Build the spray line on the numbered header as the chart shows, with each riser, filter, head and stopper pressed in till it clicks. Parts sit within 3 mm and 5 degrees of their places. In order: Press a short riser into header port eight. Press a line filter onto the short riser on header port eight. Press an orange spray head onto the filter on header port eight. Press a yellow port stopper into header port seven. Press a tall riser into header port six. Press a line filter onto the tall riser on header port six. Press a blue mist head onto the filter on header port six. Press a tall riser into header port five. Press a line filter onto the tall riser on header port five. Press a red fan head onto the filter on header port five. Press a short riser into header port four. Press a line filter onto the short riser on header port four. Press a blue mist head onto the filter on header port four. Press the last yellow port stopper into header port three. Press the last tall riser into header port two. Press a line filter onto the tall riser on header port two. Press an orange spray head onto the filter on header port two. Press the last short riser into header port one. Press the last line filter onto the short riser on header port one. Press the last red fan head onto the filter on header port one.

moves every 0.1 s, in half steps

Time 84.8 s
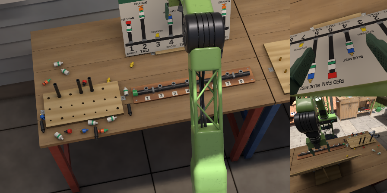C560 R533869573500600500402500480104e542764466

hold
R484496495498506502500
R457486486494516502500
R427476478490524505500
R402470471488532507500
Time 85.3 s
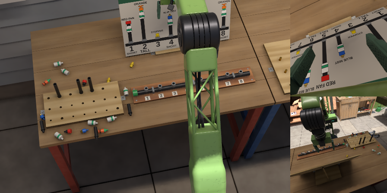C560 R521865570497600495400497494104e538763465

R388468468486538507500
R382464466486538507500
R382464466484538507500
R384462464484540509500
R382462466484540509500
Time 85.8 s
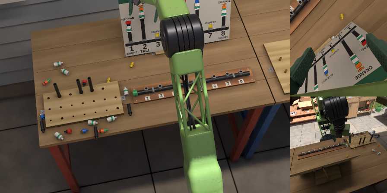C560 R489855560487598485406492532104e525762462

R382462466484538509500
R382462466484538507500
R382462466484540507500
R380460468484540509500
R382460468482538509500
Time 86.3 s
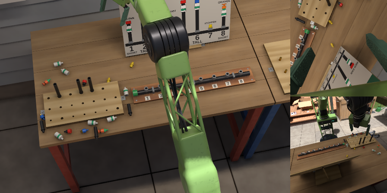C560 R456844551473594478425494566104e512762458

R388462470484536509500
R398466473486534507500
R419472480488528507500
R439480485490520505500
R466488492494512502500
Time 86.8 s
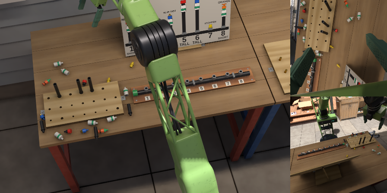C560 R434837545464590476444500583104e503763455

R486494497498504502500
R498500500
hold
hold
B500502499
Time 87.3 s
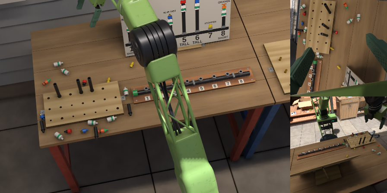C560 R433836544463590476445500584104e503763455

B500506496
B500512493
B500519489
B500526485
B499531482
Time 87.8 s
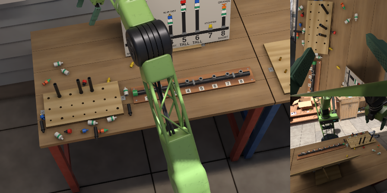C560 R432836547462589477449500586104e499763455

B498537479
B498542475
B497547472
B495551470
B494556468
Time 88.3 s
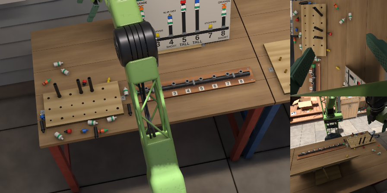C560 R431836553459589481458500591104e489763455

B492560466
B490563464
B488565462
B485567461
B483568460
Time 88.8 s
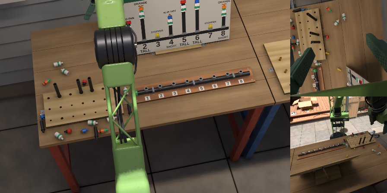C560 R429836556457589487470500595104e473763451

B481568460
B478568460
B476567460
B475565461
B474562462
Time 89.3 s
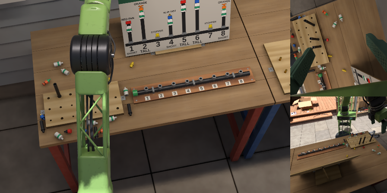C560 R429836554456589494487500599104e455763444

B473559462
B472556464
R500500500 B472552466
B473547469
B474543471
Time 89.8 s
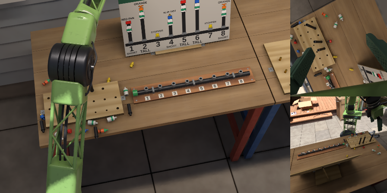C560 R429836547455589500500500600104e441763435

B476538474
B478533476
B480528480
B483523483
B487518486
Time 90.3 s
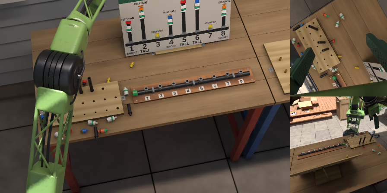C560 R430836541456590503508500600104e432763428

B490513490
B493508494
hold
hold
hold
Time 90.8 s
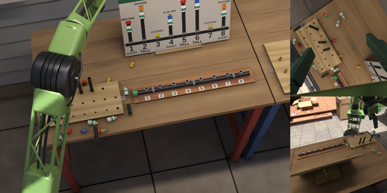C560 R431836540456590504509500600104e430763427

hold
hold
hold
R509522486500488500460
R520548469498472500460
R532570456498460500460
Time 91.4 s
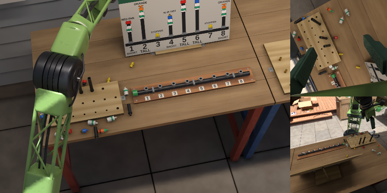C560 R434843535456590497495501600086e431764427

R539586444498452498460
R545592438498448498460
R545594438496446500466
R545594438496444500500
R545594438496444500500
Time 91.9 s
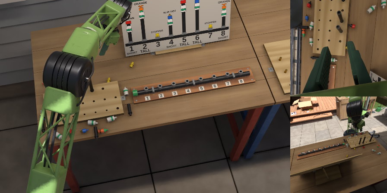C560 R446869518463589474447502585031e437770431

R547592437496444500500
R549594439496444500500
R549594441496444500500
R549592443496444500500
R549590443496444500500
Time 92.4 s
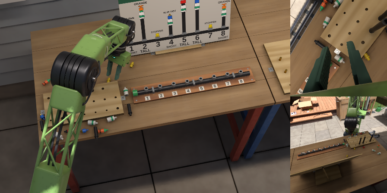C560 R459895502480588456411503545031e441777436

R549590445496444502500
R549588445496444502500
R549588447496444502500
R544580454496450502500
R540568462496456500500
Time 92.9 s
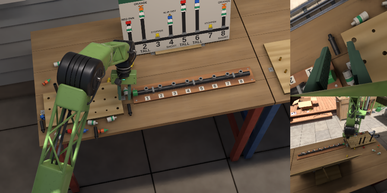C560 R472919488502585448400500497031e444784441

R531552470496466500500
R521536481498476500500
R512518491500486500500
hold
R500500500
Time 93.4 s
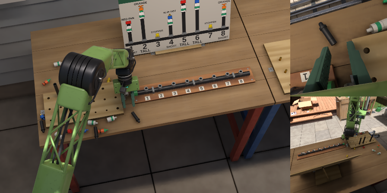C560 R476925484510585448402499481031e445787442

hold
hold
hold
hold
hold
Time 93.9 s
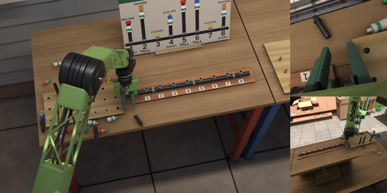C560 R476925484510585448402500481031e445787442

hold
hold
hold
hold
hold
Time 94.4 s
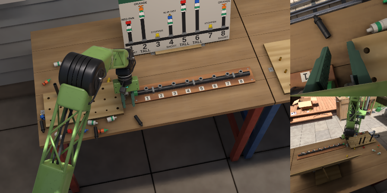C560 R476925484510585448402500481031e445787442

R511498487494492496500
R523498471488482495500
R532498458482474493500
R538496452478470491500
R538496454478470491500
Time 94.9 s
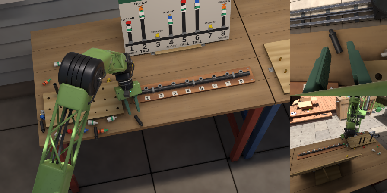C560 R484925474526575440408501461031e444787443

R534496460482472491500
R524496469484478493500
R517498479488484495500
R509500489
R504498496498498498500
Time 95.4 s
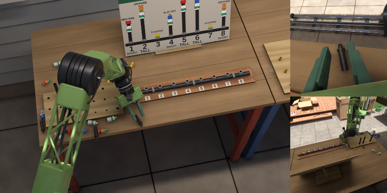C560 R489924468539567437415500448031e443788443

hold
hold
R500518498498500500494
R500536498
R500544500498500500500
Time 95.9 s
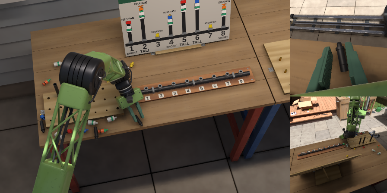C560 R489929468539566436415500448025e444791445

R500540500
R500530502
R500518500
hold
hold
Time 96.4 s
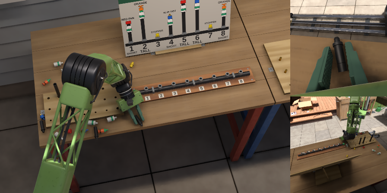C560 R489934468539566436415500448025e445796448

R500502500500500500474
hold
hold
hold
hold
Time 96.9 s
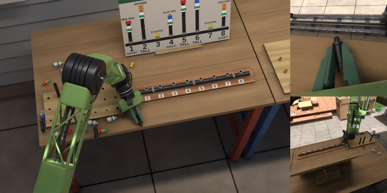C560 R489934468539566436415500448014e445796448

hold
R498498500
R498488500
R500474500
R502454500
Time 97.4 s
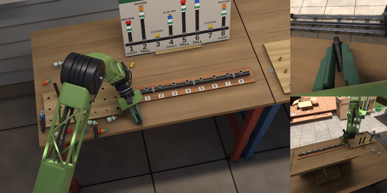C560 R489930468539566436415500448014e444794447

R500440500
R500458498
R500486498
hold
hold
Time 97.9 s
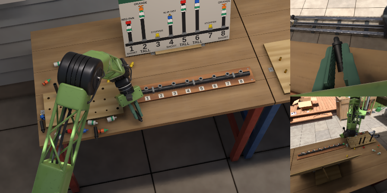C560 R489923468539566436415500448014e443788443

R525498515510506497500
R552496529522514497500
R576494542534520494500
R593492551540522492500
R603490557544524492500
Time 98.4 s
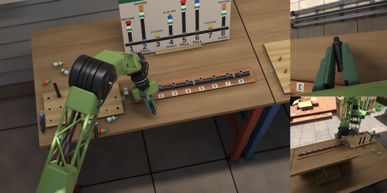C560 R507922478533579449408516464014e453787439

R607488561546526492500
R607488561548526492500
R609488560548526492500
R611486560546526492500
R609486562546526492500
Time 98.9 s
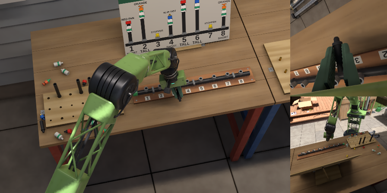C560 R534918493530592475405530496014e470787431

R609486562548526492500
R611484562548526490500
R613486562548526490500
R613486562548526492500
R613482562548526492500
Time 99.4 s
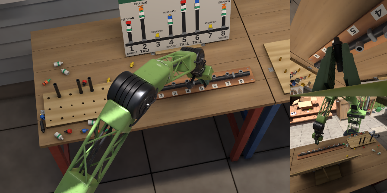C560 R568913512536593511412530538014e485794426

R615484562550528491500
R615486562550526491500
R615484558550526491500
R611488556550526493500
R605494553548524494500
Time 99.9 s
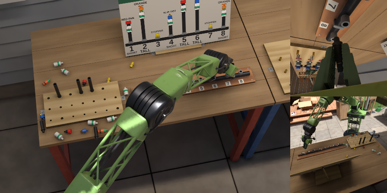C560 R599910528547579539427510568014e500808425

R584508542540518494500
R560522529528512495500
R531530516516506495500
R510536507
R500524500
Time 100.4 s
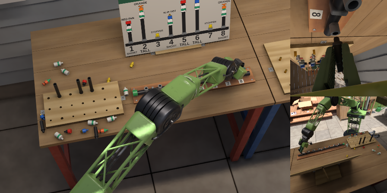C560 R610916534553570548433500574014e507821426

hold
hold
hold
hold
hold
R502502502498500502500
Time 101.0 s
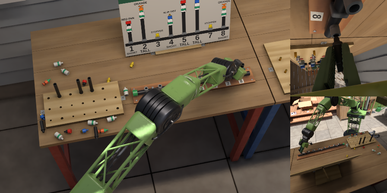C560 R610917534553570548433500574014e507821426

R502504502496500504500
R502510502496500504500
R500510502
R500512500498500502500
R500512500
